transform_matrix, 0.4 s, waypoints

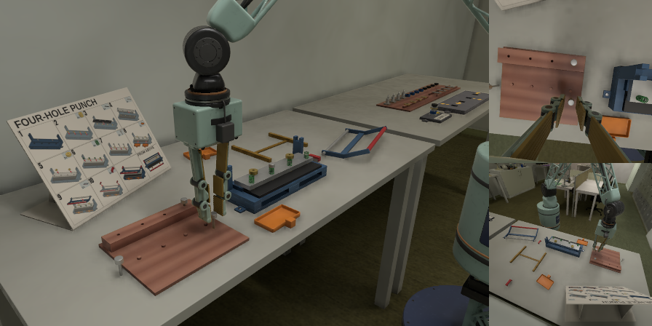R 724 -477 63, 0 0 -100, -100 2 0, 30. Base. Camera 1210 102 486, -66 -65 -39, -70 71 0
matrix: -0.024 -1.000 0.000 0.724 -1.000 0.024 0.002 -0.477 -0.002 0.000 -1.000 0.063; gripper: 0.030
base: 0.000 0.000 0.000

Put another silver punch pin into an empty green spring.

matrix: 0.002 -1.000 0.000 0.724 -1.000 -0.002 0.002 -0.476 -0.002 0.000 -1.000 0.062; gripper: 0.011
